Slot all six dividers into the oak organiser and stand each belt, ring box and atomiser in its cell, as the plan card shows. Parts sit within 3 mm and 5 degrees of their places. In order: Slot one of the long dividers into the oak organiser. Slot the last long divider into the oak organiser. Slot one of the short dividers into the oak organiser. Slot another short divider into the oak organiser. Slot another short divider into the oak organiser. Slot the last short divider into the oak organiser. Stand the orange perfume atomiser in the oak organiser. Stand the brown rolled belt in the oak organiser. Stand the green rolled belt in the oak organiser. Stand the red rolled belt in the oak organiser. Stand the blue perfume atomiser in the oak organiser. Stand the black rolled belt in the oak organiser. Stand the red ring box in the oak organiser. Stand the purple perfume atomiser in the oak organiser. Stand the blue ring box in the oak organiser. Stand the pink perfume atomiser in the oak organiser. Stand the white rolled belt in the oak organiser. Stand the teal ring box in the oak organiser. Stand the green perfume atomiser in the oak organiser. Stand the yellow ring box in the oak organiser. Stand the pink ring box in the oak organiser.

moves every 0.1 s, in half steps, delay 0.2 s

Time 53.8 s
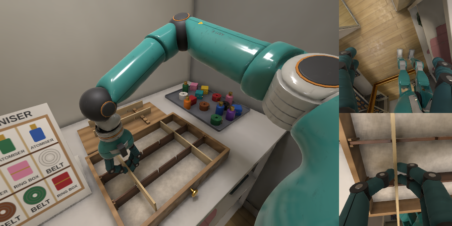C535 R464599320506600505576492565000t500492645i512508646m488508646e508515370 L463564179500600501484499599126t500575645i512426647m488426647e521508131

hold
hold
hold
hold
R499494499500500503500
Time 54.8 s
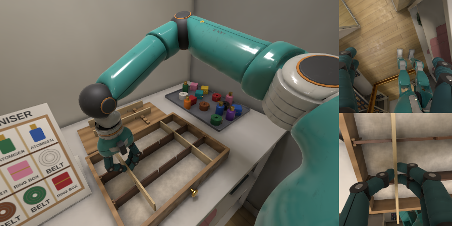C535 R464596319505600505576493565000t500492645i512508646m488508646e508514370 L463564179500600501484499599126t500575645i512426647m488426647e521508131

R500510500
R500512500
R500510500501500501500
R500512500
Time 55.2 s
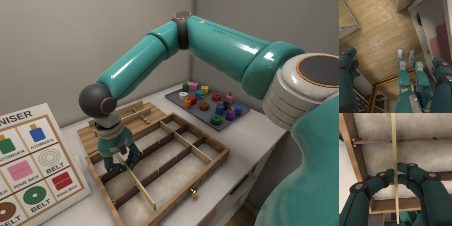C535 R464597319505600505576493565000t500492645i512508646m488508646e508514370 L463564179500600501484499599126t500575645i512426647m488426647e521508131

R500512500
R500500500
R500492500
R500492500
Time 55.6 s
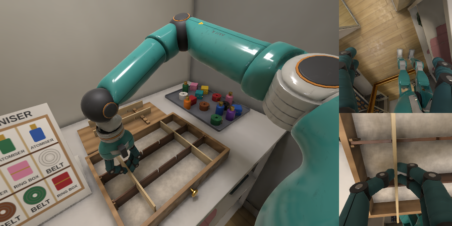C535 R463599319504600505576493565000t500492645i512508646m488508646e508515370 L463564179500600501484499599126t500575645i512426647m488426647e521508131

hold
hold
hold
hold
